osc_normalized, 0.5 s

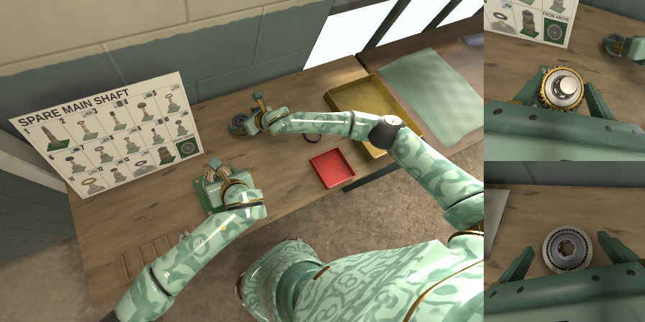R 704 -116 48, 65 11 -75, 18 -98 1, 110. L 530 97 166, 59 -10 -80, -17 -99 0, 71. Base. Camera 369 205 783, 25 -28 -93, -56 -82 10

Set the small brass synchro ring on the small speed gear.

[0.007, 0.003, -0.152, 0.000, 0.000, 0.000, -0.27, 0.000, 0.000, 0.000, 0.000, 0.000, 0.000, -0.62, 0.000, 0.000, 0.000]
